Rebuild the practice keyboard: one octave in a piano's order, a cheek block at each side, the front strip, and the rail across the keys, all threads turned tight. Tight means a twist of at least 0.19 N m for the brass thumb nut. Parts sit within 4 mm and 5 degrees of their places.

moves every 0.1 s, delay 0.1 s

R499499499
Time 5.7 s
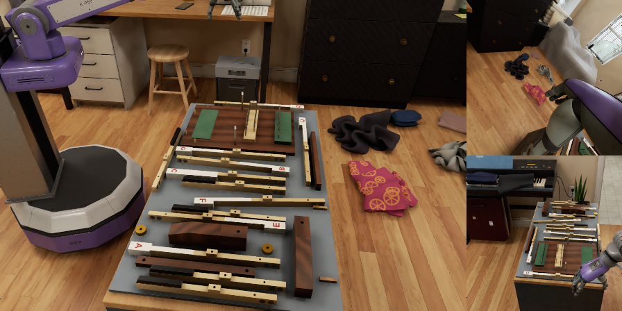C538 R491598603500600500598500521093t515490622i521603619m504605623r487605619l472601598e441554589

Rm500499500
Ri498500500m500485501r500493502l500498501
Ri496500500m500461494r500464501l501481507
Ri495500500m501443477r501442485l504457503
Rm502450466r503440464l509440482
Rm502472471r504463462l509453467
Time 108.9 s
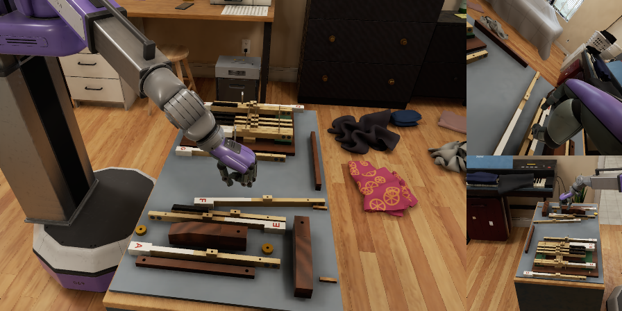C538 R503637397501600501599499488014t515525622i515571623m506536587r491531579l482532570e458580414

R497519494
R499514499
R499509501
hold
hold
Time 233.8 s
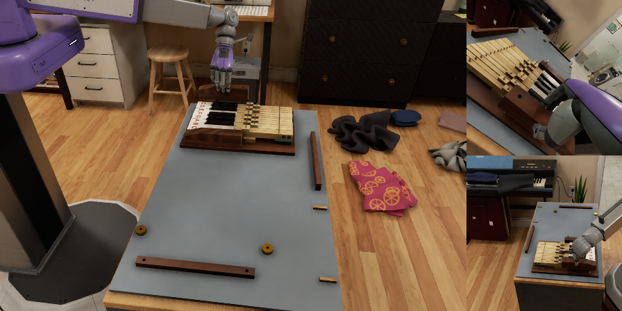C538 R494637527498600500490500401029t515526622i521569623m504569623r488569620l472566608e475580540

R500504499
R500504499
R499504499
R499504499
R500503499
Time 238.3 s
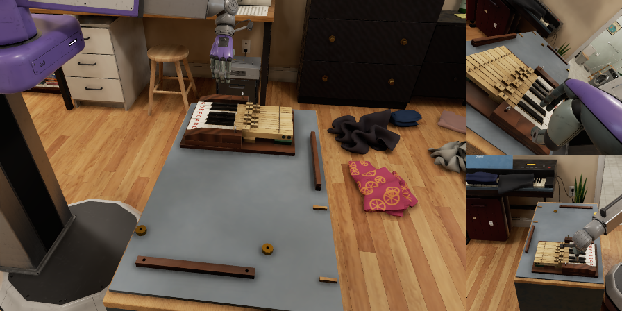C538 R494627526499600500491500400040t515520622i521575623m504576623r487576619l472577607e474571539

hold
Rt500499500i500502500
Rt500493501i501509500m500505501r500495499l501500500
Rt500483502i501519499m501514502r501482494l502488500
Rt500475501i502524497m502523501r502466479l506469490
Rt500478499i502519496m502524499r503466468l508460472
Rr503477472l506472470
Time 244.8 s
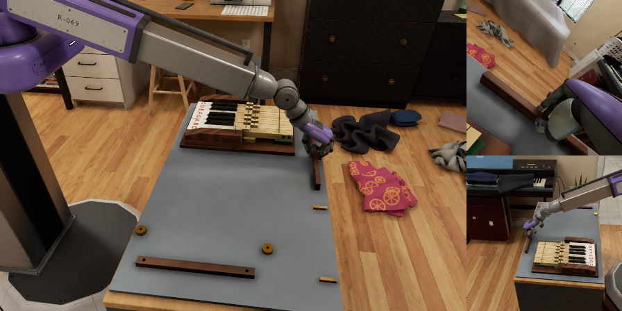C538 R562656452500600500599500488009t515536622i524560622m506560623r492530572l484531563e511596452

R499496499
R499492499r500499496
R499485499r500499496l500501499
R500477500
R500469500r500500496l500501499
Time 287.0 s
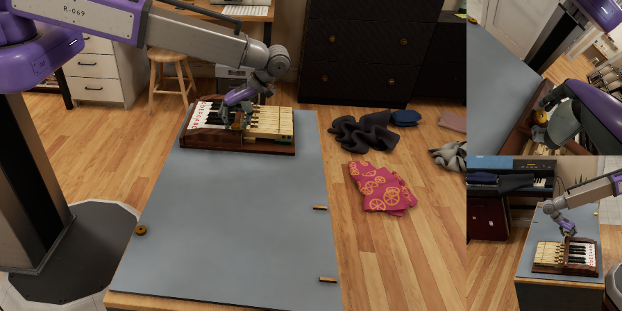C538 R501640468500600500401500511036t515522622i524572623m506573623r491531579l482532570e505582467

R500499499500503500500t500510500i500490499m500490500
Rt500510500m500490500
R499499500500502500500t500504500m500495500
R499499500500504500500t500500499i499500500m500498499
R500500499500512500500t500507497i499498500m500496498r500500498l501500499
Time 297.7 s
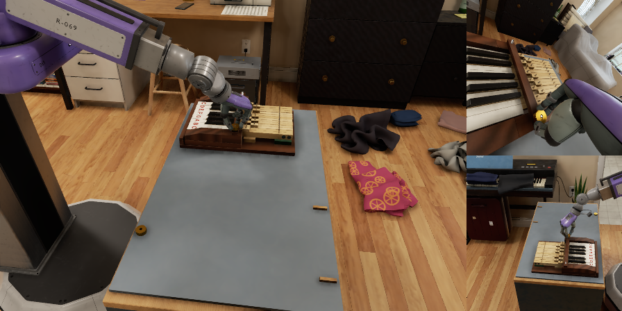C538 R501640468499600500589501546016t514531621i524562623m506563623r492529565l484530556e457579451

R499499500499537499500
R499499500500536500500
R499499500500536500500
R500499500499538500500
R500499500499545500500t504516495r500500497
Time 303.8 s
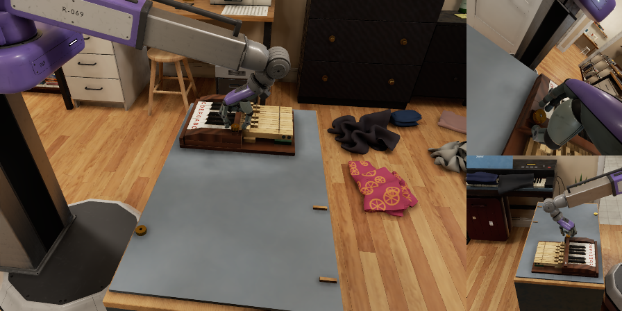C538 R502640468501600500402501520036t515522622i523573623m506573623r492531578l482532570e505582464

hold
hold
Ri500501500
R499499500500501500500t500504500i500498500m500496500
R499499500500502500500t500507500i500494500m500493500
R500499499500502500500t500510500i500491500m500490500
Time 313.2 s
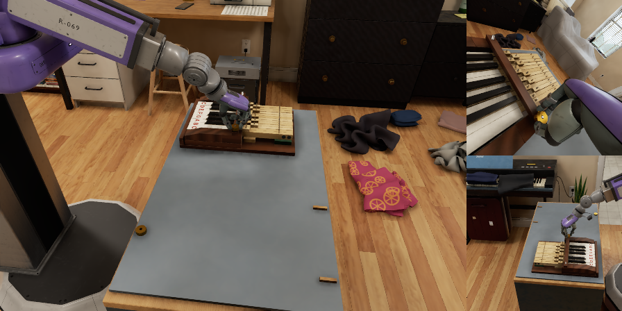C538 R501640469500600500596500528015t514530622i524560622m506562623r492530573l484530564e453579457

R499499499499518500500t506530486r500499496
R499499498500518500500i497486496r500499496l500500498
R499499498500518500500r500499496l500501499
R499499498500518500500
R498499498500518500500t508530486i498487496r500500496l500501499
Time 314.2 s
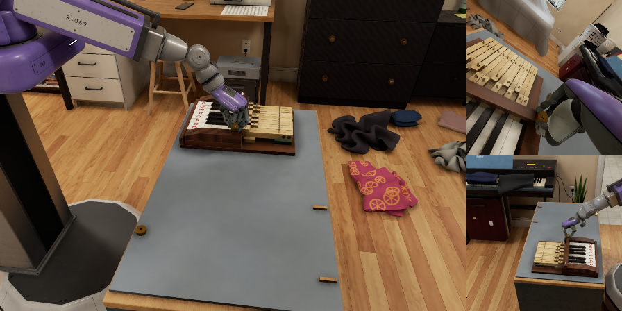C538 R501640469500600500593500464012t512532621i525558622m501560622r492528565l483531557e451580471

Rt509528487i496488496
Rt510529486i496487496m504485493r500501498
Ri496485495m501483492
Rt508529486
hold
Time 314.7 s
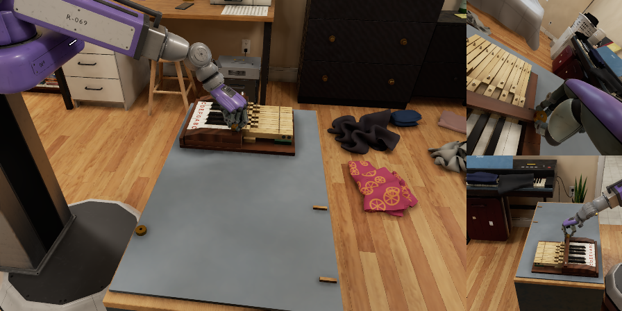C538 R501640468500600500590500456013t514532621i526559622m506561623r492529564l483531556e452580473

R500499500
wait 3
Rt504518493i496490497m499490496
R500499502500499500500t501503499i499498499m500498499r500500499
Rt500499500i500501500m500501500r500499500
R500499501500497500500r499500500
R500499501500490500500t501499500m501500500r500501500
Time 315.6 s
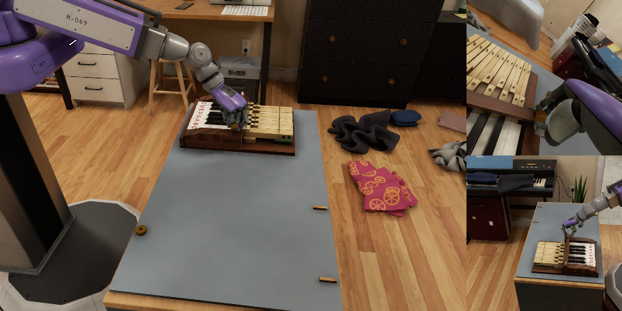C538 R501640468500600499590499456017t514530622i527561622m507563623r492528564l483531556e452580473

R500500500501482500500i500501500m501500499r500501500
R499500501501473501500t500496500i500503501m501503500r500500499
R499500500500466501500t500493500i498508501m500506499r500500504l499501504
R499499499500464500500t500491500i498511500m499510499r500499506l500500508
R500499498501464499500t500494500i498509500m499509499r499501509l500500510
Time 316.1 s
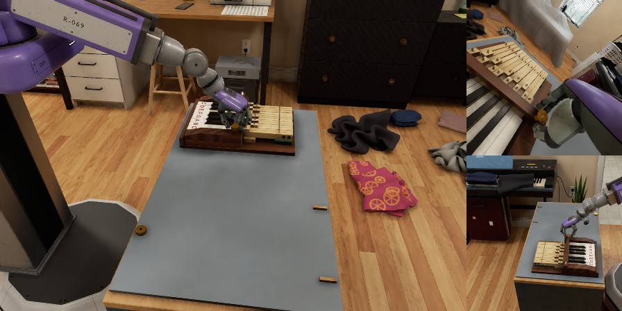C538 R501641469499600499600501498028t515525622i526567623m508569623r492529567l482532559e451579465

R500499499501466499500t500498500m499504500l500500505
R500499499501471499500t500501500i499501499m499499500r499502505l500500502
R500499500501479500500l500501502
R500499500501489500500r500501503l500501505
R500499499
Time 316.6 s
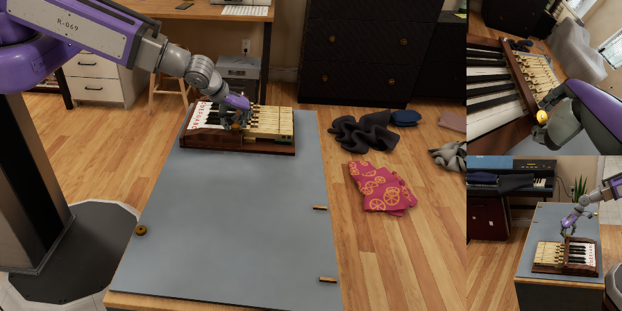C538 R501640469500600500589500546037t515522622i524573623m506574622r491531576l482532567e455580453

Rl500501502
Rl500500501
Rl500500501
hold
R499500499
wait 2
R500499499
R500498499t500504500i500496500m500497500
R500498500500501500500m500496500
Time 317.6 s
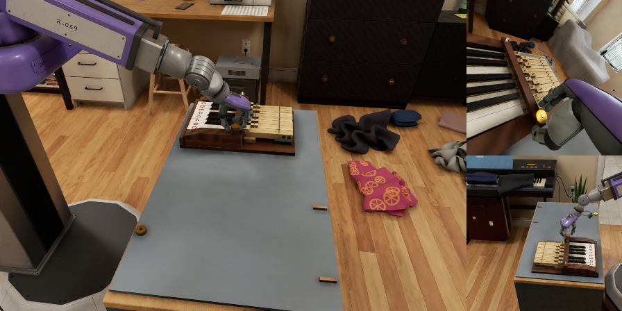C538 R501640468500600500588500547036t515522622i524573623m506573622r491531578l482532570e455580452

Rt500504500i500496500
R500499499500501500500t500504500i500496500m500496500
Ri500496500m500496500
R499500499500501500500t500503500i500496500m500496500
Rt500504500i500495500m500496500
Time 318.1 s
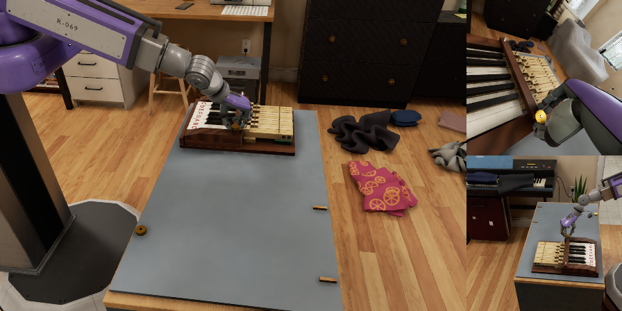C538 R502640468500600500589500546024t515528622i524566623m506567622r491531578l482532570e455580453

Rm500496500
R500499500500501500500t500499500i500495499m500496500
Rt501505499i499497500m500499500
Rt502518494i498492498m500493497r500499497l501500498
R499499499t504530487i498487496m499488494r500499496l501499496
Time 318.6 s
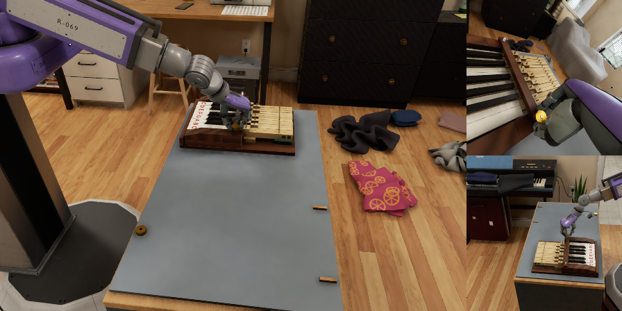C538 R501640469500600500590500545019t515529622i524562623m506563623r491531578l482532570e455580453

R499499499500502500500t504532484i498485495m499486493r500499496
R500499499500508500500t504531485i497484495m499485493r500499496l501499496
R500499500500514500500m500486494r500499496l501500496
R500499500500518500500r500499496l501500496
R500499499500518500500r500499496l501500496
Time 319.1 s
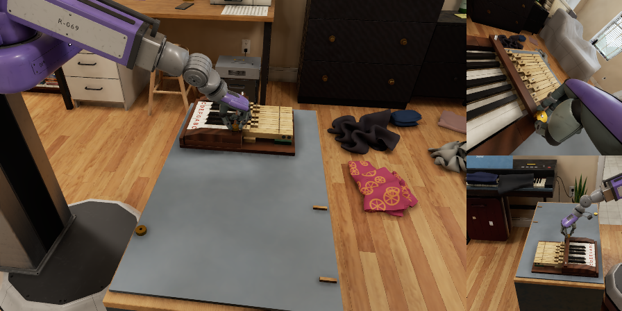C538 R501640469500600500595500532014t513532621i524561623m505562622r492529573l483531563e454580455

R500499499500518500500r500499496l501500496
R500499499499518500500t509530485r500499496l501500496
R500499498499518500500m500485493r500499496l500500497
R500499498500518499500
R500499498500519500500t512530485r500500497
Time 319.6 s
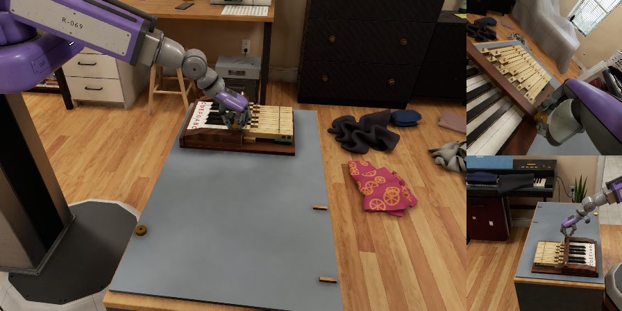C538 R501640469500600500600500500014t510532621i524560622m506562622r492528567l484531557e451579462

R500499498500518500500
R500499498500514500500
R500499498499509500500
R500499498499507500500t514531485r500501498
R499499498500507500500
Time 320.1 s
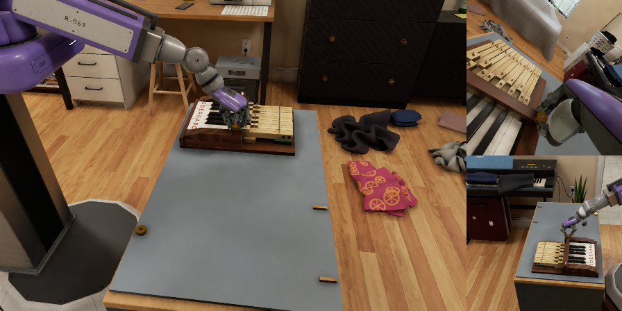C538 R501640469500600500597500476014t509532621i524560622m506563622r492528566l483531557e451579468

R499499498500507500500
R499499498500506501500t515531484i497485495m499484492r500500498
R499499498500506501500
R499499498500507500500t516531484
R499499498500507500500
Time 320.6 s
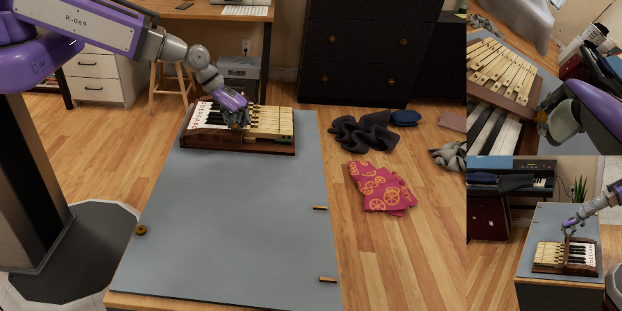C538 R501640469500600500594500466014t509532621i525560622m506563622r492528564l483531556e451579470

R499499499500499500500t517531484i496485495
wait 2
R500499499t517532484m499483492
hold
Rt514526488i497487496m499486494
Rt506511497i499495499m499495498r500500499
Rt499500500i500501500m500501500r500500501
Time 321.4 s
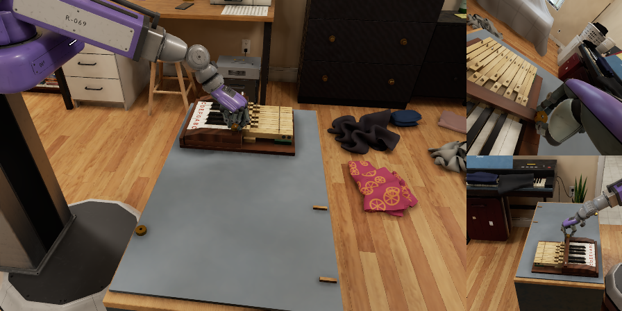C538 R501640469501600500594500467015t511531621i524561623m506563622r492528564l483531556e451580471

Rr499500500
Rt501500500i500501500m500501500r500500499
Rt501500500i500501500r500500499
Rt501498499i500503500m500502500
Rt503493499i500510500m500506500r500500503l500500502
Rt505491500i499510500m500508500r499501505l499500508
Rt504495501i499506500m500505500r499501505l499500506
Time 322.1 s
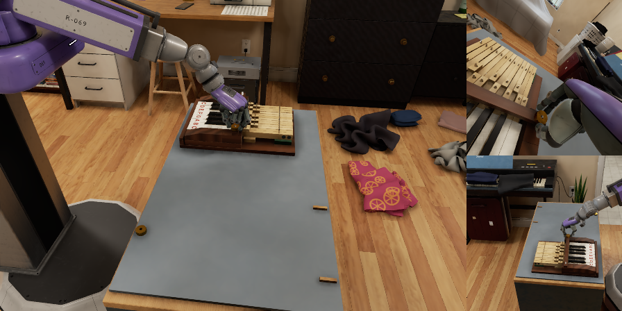C538 R501640469500600500594500466024t511527621i524566623m506567623r492528566l483531557e451579471

Rl500501509
Rt501501500r500502505l500501506
Rr500502505l500502504
Rr500501503l500501502
Rr500501503l500501502
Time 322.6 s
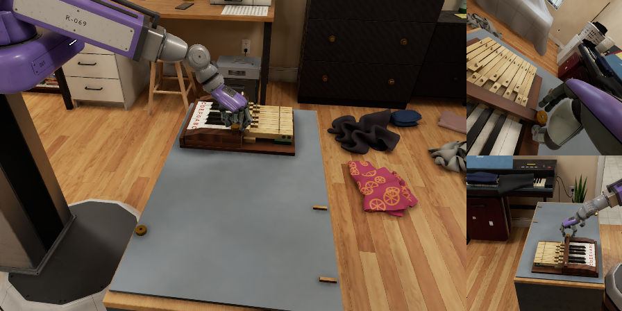C538 R501640469500600500594500466035t515523622i524572623m506572623r492531575l482532567e451579471

hold
Rl500500503
Ri500499500m500499500
R500496498t500503500i500498500
R500492496500499500500t501510498i500495499m500495499r500499497l501500498
R501489488500496500500t500500501i500499500m500499500r500499500l501500500
R502488477500492500500i500501500l500500501
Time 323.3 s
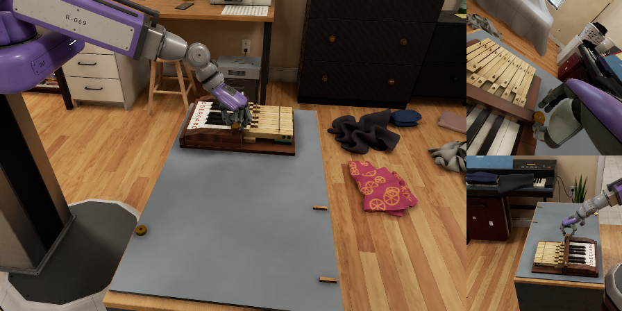C538 R502638468500600500594500467026t515528621i524569623m506570622r492531577l482532569e451578470

R502490462500488500500t499496501r500500501
R501493449500484500500
R496496439500480500500
R489498435500478500500
R481499436500478500500
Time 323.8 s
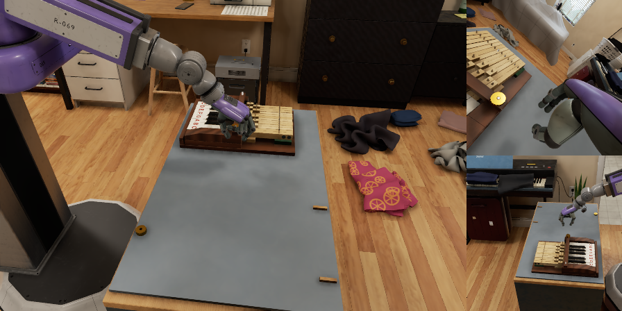C538 R501635444500600501600500494031t515524622i524571623m506571623r492531579l482532570e451575448

R474499438499478499500
R467499442499479499500
R461499446499480500500
R456500448499480501500
R452500452499480501500
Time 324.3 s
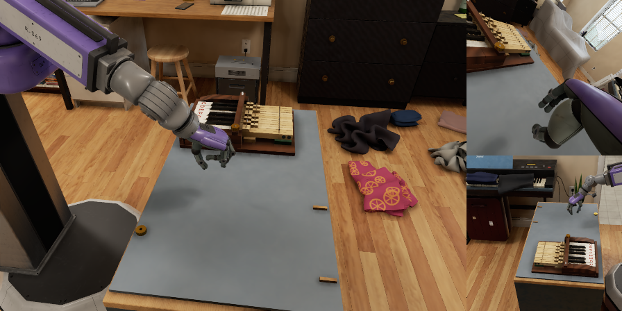C538 R485635412501600500595499531031t515524622i524571623m506571623r492531579l482532570e441575414

R448500457500481501500
R445500460500482501500
R444501464499483502500
R445503468499484502500
R452509475499487502500
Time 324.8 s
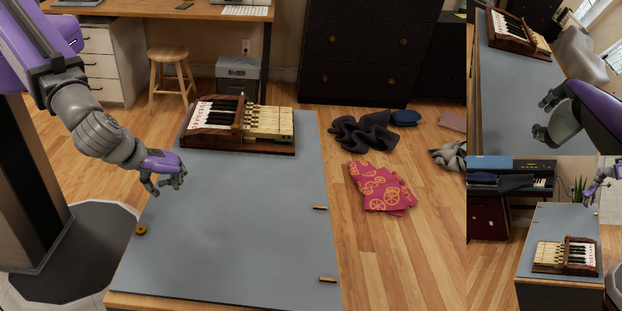C538 R457635391501600500580499560031t515524622i524571623m506571623r492531579l482532570e423575390

R462515482500490502500
R476520489500493502500
R488522495499496502500
R495519499499498502500
R499513500
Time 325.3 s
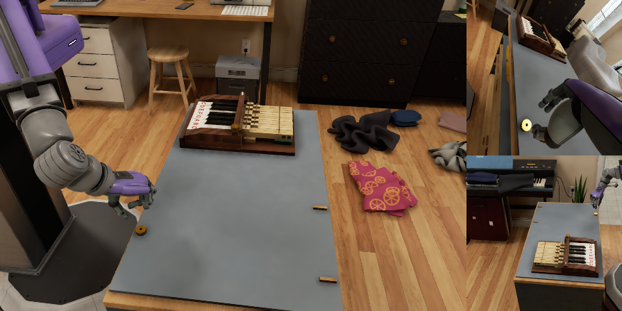C538 R443643384501600500572499570031t515524622i524571623m506571623r492531579l482532570e413581380

R500507500
hold
hold
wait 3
R501500501
hold
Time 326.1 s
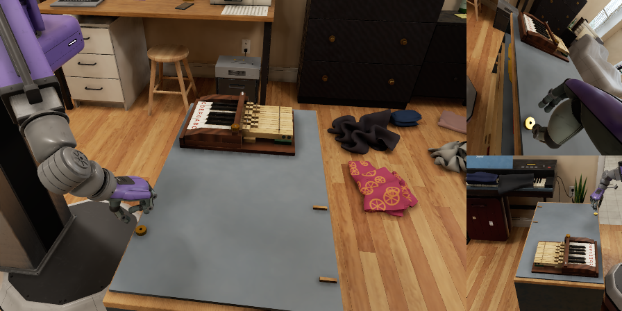C538 R443646384500600500572500570031t515524622i524571623m506571623r492531579l482532570e413584380

hold
hold
R501510499
R502519497500499500500
R502521498
R500518499
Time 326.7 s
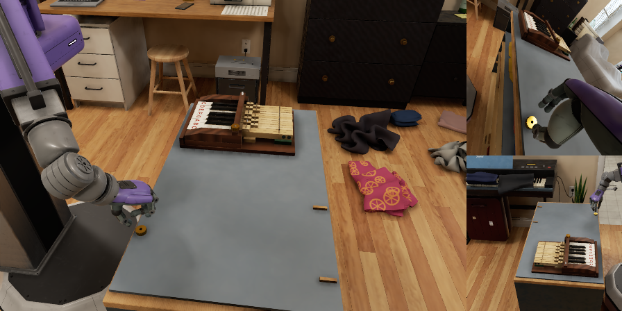C538 R444650383500600500571500570031t515524622i524571623m506571623r492531579l482532570e414588379

R500516500
R500515500
R500511500
R499506500
hold
